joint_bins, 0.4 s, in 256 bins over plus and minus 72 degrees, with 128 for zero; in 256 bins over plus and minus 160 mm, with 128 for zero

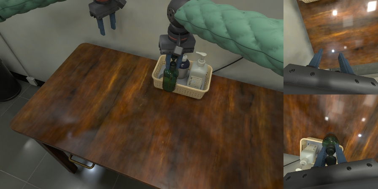R joints 107 10 -109 81 110 -77 24, 827 140 230, -1 0 -100, -68 73 1, 27. L joints 91 60 -84 92 90 -97 -64, 826 462 254, 0 0 -100, -99 11 0, 48. Torso joints 598. Base. Camera 346 -75 722, 49 36 -79, 60 -80 0

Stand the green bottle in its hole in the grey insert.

123 112 130 95 131 121 113 45 128 128 128 128 128 128 128 111 128 128 128 128
